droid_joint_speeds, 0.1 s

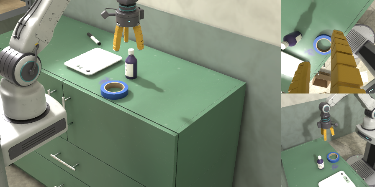R joints 2 37 84 59 40, 535 -14 219, -1 0 -100, -66 -75 1, 79. Torso joints 525. Camera -658 -1091 985, 65 55 -52, 65 -76 0

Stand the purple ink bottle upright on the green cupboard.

[-0.25, 0.56, -1.05, 0.48, 0.97, 0.25, 0.000]
